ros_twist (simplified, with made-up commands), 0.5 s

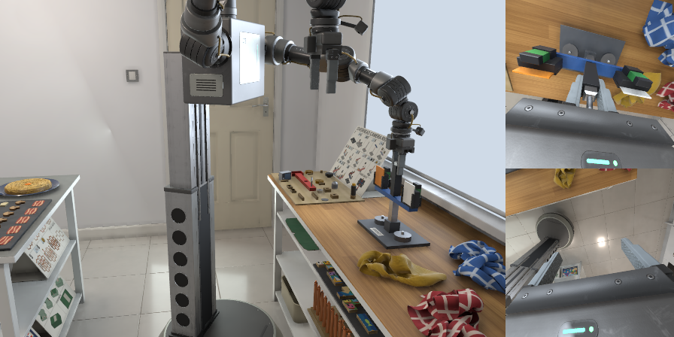R 459 -420 558, 0 0 -100, 48 -88 0, 110. L 655 73 242, 0 0 -100, 48 -88 0, 25. Base. Camera 630 -1441 629, -31 92 -26, 95 32 0

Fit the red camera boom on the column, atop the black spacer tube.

right_twist: {linear: {x: 0.000, y: 0.000, z: 0.000}, angular: {x: 0.00, y: 0.00, z: 0.00}}
right_gripper: {position: 0.110}
left_twist: {linear: {x: 0.000, y: 0.000, z: 0.000}, angular: {x: 0.00, y: 0.00, z: 0.00}}
left_gripper: {position: 0.035}
cmd_vel: {linear: {x: 0.000, y: 0.000}, angular: {z: 0.000}}
